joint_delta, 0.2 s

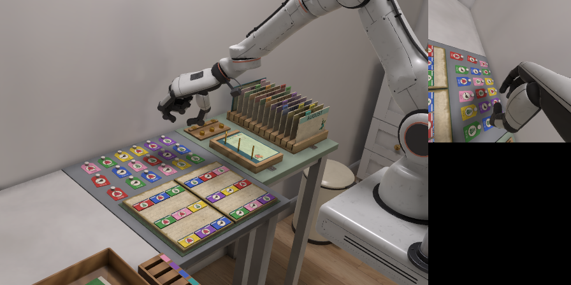R joints 2 39 97 -93 -32 68, 755 88 137, 21 -1 -98, 67 73 14, 16, tips 24 40 155, 25 93 156, 9 61 106, -14 57 94, -30 56 84. Torso joints 583. Base. Camera -253 1001 825, 60 -64 -48, -69 -72 9

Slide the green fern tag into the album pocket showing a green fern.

R533527477468437489501t500500500i500500500m500500500r500500500l500500500 B500500500
